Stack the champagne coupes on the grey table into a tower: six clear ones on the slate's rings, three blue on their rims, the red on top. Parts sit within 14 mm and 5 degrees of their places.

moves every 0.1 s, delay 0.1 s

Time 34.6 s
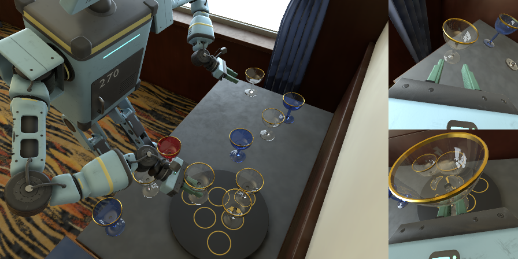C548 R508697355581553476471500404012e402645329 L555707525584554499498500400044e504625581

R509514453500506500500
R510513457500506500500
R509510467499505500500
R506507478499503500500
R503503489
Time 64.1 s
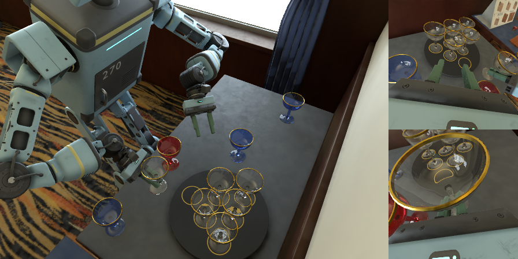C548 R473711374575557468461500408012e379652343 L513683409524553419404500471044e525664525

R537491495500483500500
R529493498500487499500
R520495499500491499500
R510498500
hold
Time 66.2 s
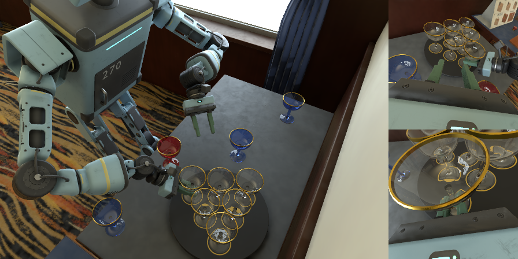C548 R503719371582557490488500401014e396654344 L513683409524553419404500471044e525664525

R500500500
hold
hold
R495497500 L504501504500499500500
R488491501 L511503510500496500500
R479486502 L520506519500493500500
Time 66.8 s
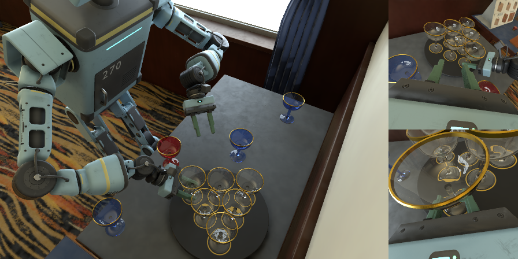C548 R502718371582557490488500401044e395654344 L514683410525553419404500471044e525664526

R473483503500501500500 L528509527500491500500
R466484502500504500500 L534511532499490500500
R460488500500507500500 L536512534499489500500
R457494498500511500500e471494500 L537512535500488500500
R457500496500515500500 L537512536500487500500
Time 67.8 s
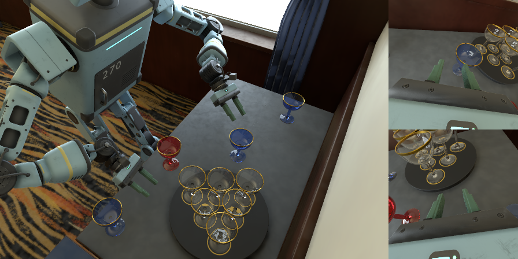C548 R463712369573557461453500412044e370650344 L549694444555552434423500436044e520660557

R467504493500517500500 L537512535500488500500
R468503491499517500500 L536512536500488500500
R469501489499518500500 L537513536500488500500
R471499487499518500500 L537512535500488500500
R471498485500517501500e496498500 L537513536500488499500
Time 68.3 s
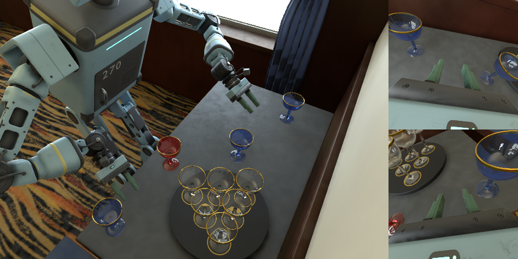C548 R445714365557556440427500431044e365653347 L569701464568552448439500421044e517656566

R473496484500516500500 L536512536500488499500
R477495485499515500500 L532512533500489500500
R480495487499513500500 L528509528500490500500
R485496490500510500500 L521507521500493500500
R491498494500507500500 L513504513500496500500
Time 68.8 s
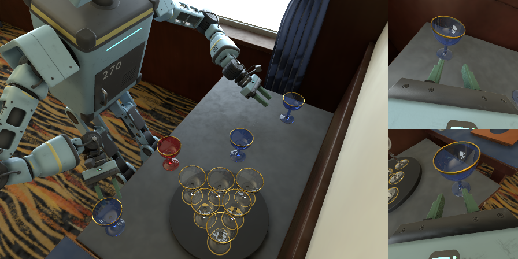C548 R431712357537555425411500455044e362651347 L588707482577552463457500410044e515656569

R497499497 L505502506500498500500
hold
hold
R500500500
hold
L501500499
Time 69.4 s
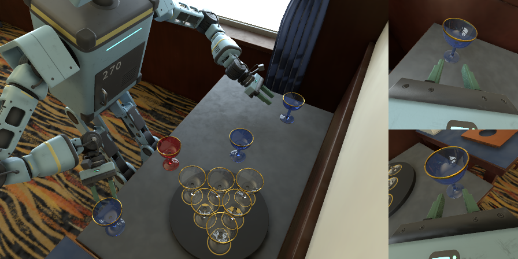C548 R429711355533555423408500461044e361651347 L591708486579551466461500408044e515656569

L507504496
L514508493
L522513489
L528517487
L529518486
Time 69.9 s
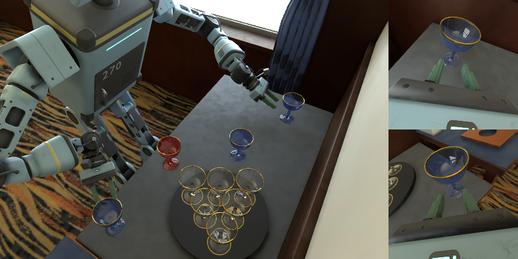C548 R429711355533555423408500461044e361651347 L598713482579552466461500408044e517659564

L527517487500500499500
L523515489
L519512491
L515509494
L511507495500500500464
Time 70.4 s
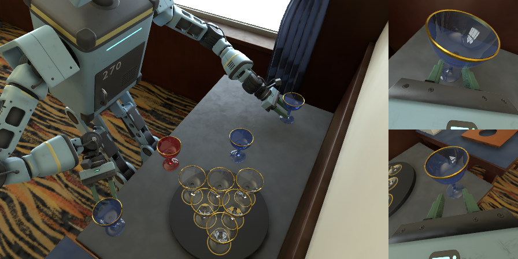C548 R429711355533555423408500461044e361651347 L611721476579551466461500408044e520664549

L506505497
L503502499
L501501500
hold
hold
L498491496
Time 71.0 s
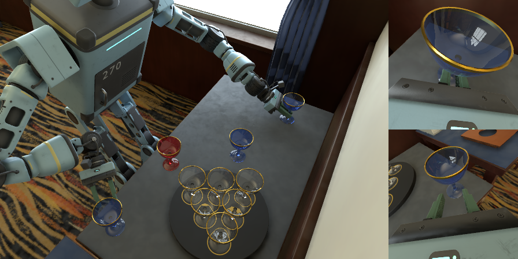C548 R429711355533555423408500461044e361651347 L614722476579551466461500408012e521665545

L494480491499501501500
L489470481499503500500
L483467472500504500500
L479468464500505500500
L477470461500506500500
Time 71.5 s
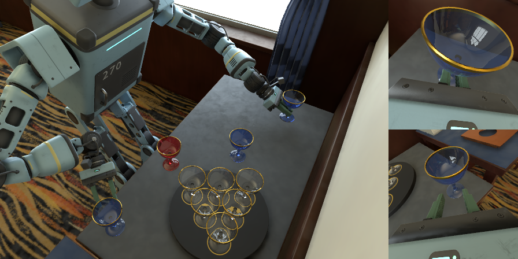C548 R429711355533555423408500461044e361651347 L609712468578551463458499409012e523661547

L476473461500506500500
L475473460500506500500
L475475460500505500500
L474475459500505500500
L473477458500506500500
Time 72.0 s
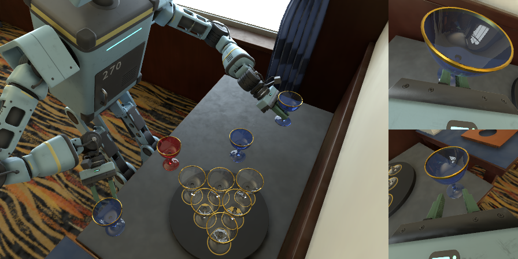C548 R429711355533555423408500461044e361651347 L596697446573551456449499414012e527658540

L473478459500506500500
L472480459500506500500
L472480459500506499500
L471482458500506500500
L471484458500506500500
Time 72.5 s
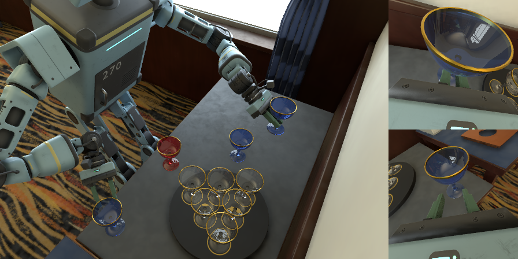C548 R429711355533555423408500461044e361651347 L581685423568551448439500420012e529657527

L470486458500506500500
L470488458499506500500
L469489458499506500500
L468491457500506500500
L468491457500506499500
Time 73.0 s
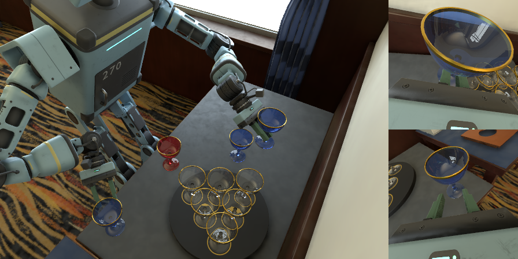C548 R429711355533555423408500461044e361651347 L565678400562551440431499428012e528656509

L468493459500506499500
L468495460500506500500
L471496462500505500500
L477497470500504500500
L484497480500503500500
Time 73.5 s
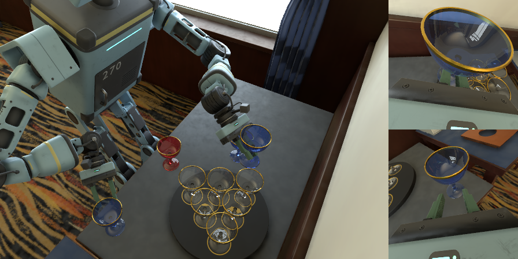C548 R429711355533555423408500461044e361651347 L548675377555551434424500435012e522654489

L491499491
L497500498499501500500
L500500500
hold
L499500499
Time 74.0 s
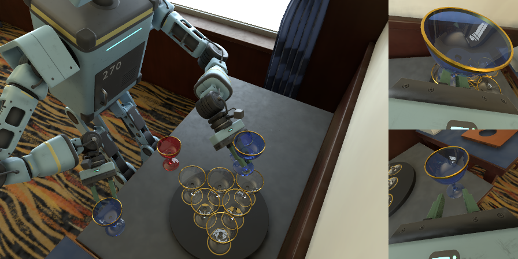C548 R429711355533555423408500461044e361651347 L544675372553551432422499438012e520653485

L495505493
L491512487
L489518483
L489519482
L491518487
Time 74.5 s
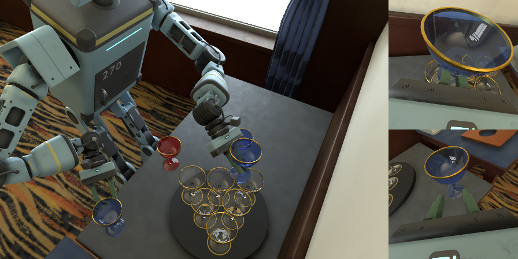C548 R429711355533555423408500461044e361651347 L541678368553551432422499438012e516654480

L494515492
L497512496
L498508498
L499504499
L500501500
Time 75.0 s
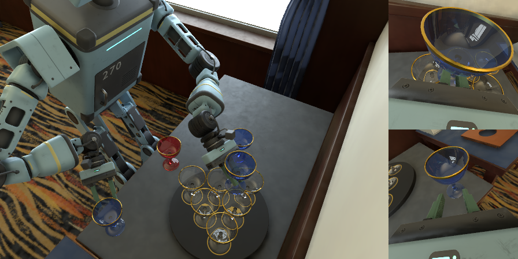C548 R429711355533555423408500461044e361651347 L538687362553551432422499438012e511657476

hold
hold
L500500500500500500532
hold
hold
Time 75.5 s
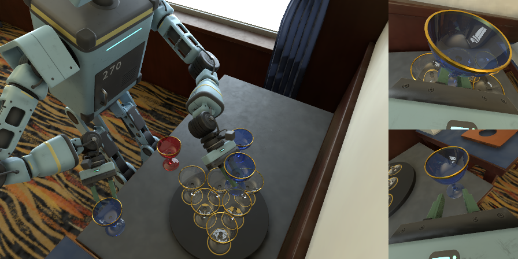C548 R429711355533555423408500461044e361651347 L538688362553551432422499438018e510657476

hold
R500501499 L499499501
R502505494 L494495508
R505510488 L488490517
R508514481 L483485526501500500500e509508521
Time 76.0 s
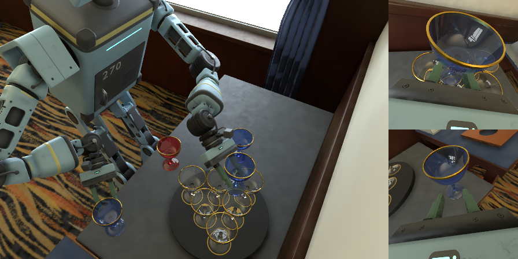C548 R429713354533555423408500461044e361651347 L536686364553551432422500438044e511657477

R509517478 L480485533e510510525
R508516480 L480491541
R507514483 L481500547
R506510486 L485505551500499500500
R505507490500500500464 L489512552
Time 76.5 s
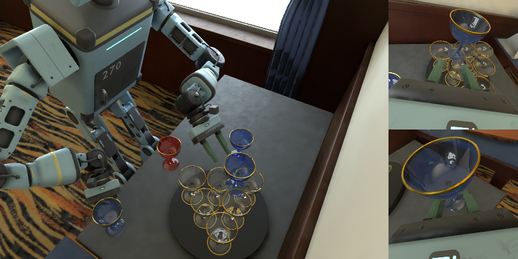C548 R433721343533555423408500461044e363650346 L526681385553551432422500438044e517663493

R503504494 L492516551
R501502497 L495517551501499501500
L499519551
L503522550
L508525547501500500500
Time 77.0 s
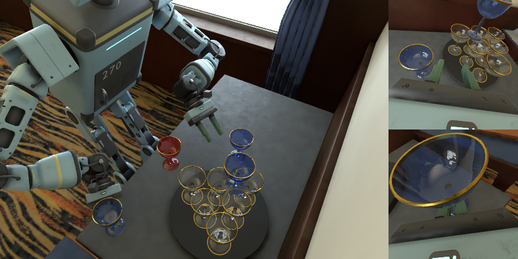C548 R435723340533555423408500461012e363651346 L523690414554552434422500437044e520669518

L513526544
L519527541
L521526535500501501500
L518521526
L513514517
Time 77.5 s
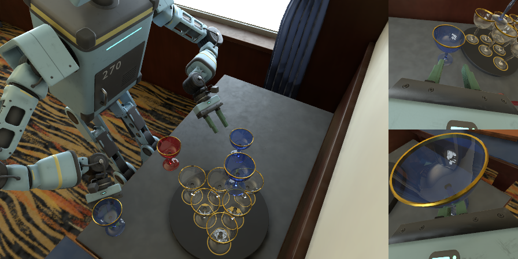C548 R435723340533555423408500461011e363650346 L531704436553553433422500438044e519667545

L507507508
hold
hold
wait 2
R503490500500499500500
R507479499500498500500
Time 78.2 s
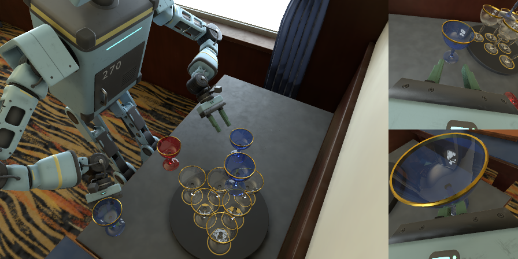C548 R434723340533555423408500461011e363650346 L533706439553553433422500438044e519666550

R516469498500496500500
R525464497500493500500
R533462496500491500500
R536463496500490500500
R538465497500490500500
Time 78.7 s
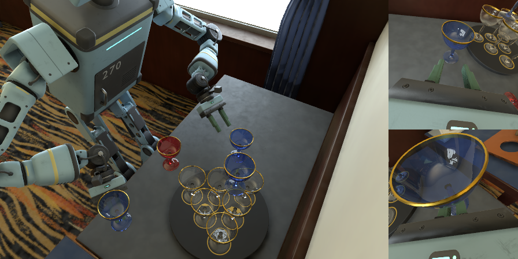C548 R445706339540556427412500452011e363644343 L533706439553553433422500438044e519666550

R540466497500489500500e513490493
R541468497500489500500e515491493
R542469497499489499500
R543472497500489499500
R545475497500488500500
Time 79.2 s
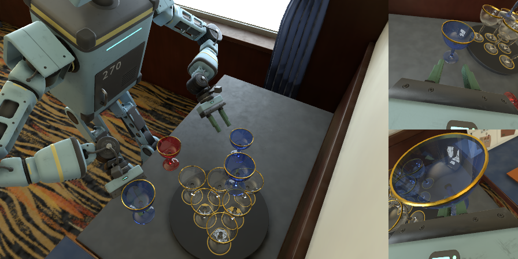C548 R467688338554556436424500435011e370639340 L533706439553553433422500438044e519666550

R547478498500488500500
R549482499500487500500
R551486499500487499500
R550490500500488499500
R549493501500488500500
